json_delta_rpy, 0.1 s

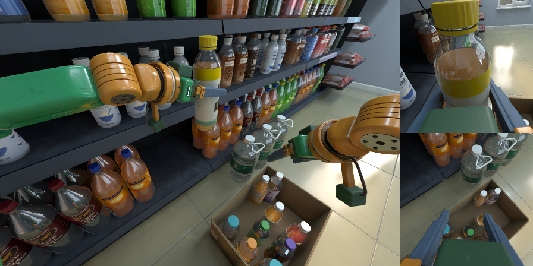R 412 -185 563, 50 3 -86, 6 -100 -1, 57. L 496 23 713, 78 -53 -34, -56 -83 0, 61. Camera 138 9 859, 77 9 -64, 11 -99 0

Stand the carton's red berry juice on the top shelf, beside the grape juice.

{"right": {"position": {"x": -4.6, "y": -10.5, "z": -18.9}, "rotation": {"roll": -0.1, "pitch": -0.1, "yaw": -3.9}}, "left": {"position": {"x": -2.9, "y": 12.3, "z": 18.1}, "rotation": {"roll": 0.0, "pitch": 0.0, "yaw": 3.1}, "grip": 0.61}}
